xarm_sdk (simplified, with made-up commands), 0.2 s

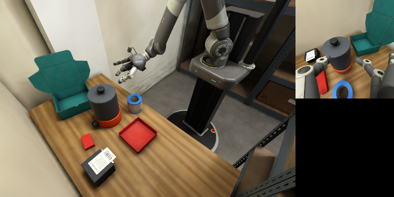R 552 -291 280, 85 -23 -48, -35 -92 -19, 74, tips 0 -53 176, 30 125 157, 0 44 178, -30 125 157. Base. Camera 885 342 811, -46 -52 -72, -76 65 1
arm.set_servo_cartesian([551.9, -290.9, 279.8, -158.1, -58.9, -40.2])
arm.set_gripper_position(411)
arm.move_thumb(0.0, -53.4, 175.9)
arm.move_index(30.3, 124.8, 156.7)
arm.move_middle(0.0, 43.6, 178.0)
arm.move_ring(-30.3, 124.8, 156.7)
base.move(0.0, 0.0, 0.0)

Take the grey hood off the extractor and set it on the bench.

arm.set_servo_cartesian([586.5, -278.7, 292.3, -168.0, -52.8, -32.2])
arm.set_gripper_position(383)
arm.move_thumb(0.0, -51.9, 175.9)
arm.move_index(30.3, 124.5, 157.1)
arm.move_middle(0.0, 40.8, 178.0)
arm.move_ring(-30.3, 124.5, 157.1)
